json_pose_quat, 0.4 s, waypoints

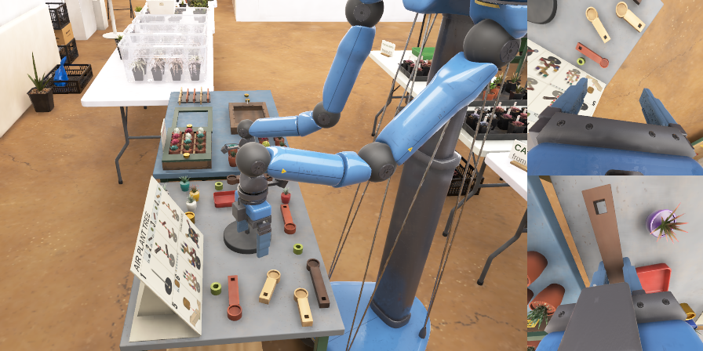R 332 -497 57, 0 0 -100, 34 94 0, 29. L 630 108 313, 0 0 -100, 0 100 0, 94. Base. Camera 1001 796 989, -42 -73 -53, -87 49 2
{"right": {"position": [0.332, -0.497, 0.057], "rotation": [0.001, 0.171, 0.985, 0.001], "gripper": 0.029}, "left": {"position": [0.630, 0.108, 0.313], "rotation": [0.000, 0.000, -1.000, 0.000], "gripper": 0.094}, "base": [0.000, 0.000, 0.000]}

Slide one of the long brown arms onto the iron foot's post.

{"right": {"position": [0.361, -0.469, 0.095], "rotation": [-0.001, -0.090, 0.996, 0.003], "gripper": 0.017}, "left": {"position": [0.630, 0.109, 0.313]}, "base": [0.000, 0.000, 0.001]}
